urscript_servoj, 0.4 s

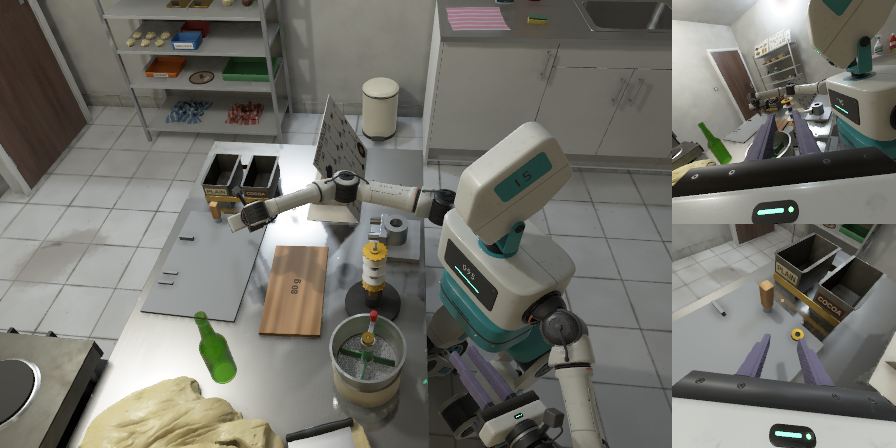R joints 96 45 -87 53 -135 99 87, 593 -599 89, 5 -69 -72, -100 -8 0, 50. L joints 49 58 0 98 -32 88 -47, 361 229 328, -5 -100 -7, -98 6 -18, 32. Torso joints 200. Base. Camera 780 541 1210, -29 -63 -72, -89 45 -3
servoj([1.6787, 0.7798, -1.5109, 0.9250, -2.3634, 1.7281, 1.5100]) # right
rq_move(154) # right
servoj([0.8587, 1.0096, 0.0049, 1.7087, -0.5648, 1.5440, -0.8135]) # left
rq_move(192) # left
set_torso([0.200])
set_base([0.000, 0.000, 0.0000])

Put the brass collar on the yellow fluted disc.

servoj([1.6392, 0.7575, -1.5211, 0.7593, -2.3813, 1.7176, 1.5699]) # right
servoj([0.8585, 1.0090, 0.0049, 1.7079, -0.5644, 1.5447, -0.8140]) # left
set_base([0.000, 0.000, 0.0004])
